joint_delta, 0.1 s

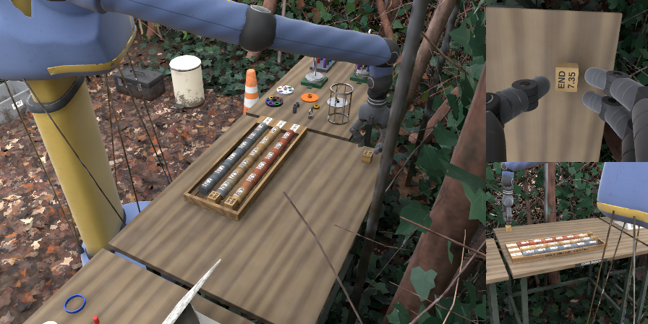R joints 75 10 -94 29 -70 1 140, 1025 -180 75, 4 6 -100, 86 -51 0, 39, tips 0 -31 176, 15 30 178, -15 30 178. Torso joints 865. Base. Camera 605 -1410 953, -3 79 -61, 100 1 -4

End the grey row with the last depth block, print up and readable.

R501507503515499494505505t500497500i500503500m500503500 B500500500
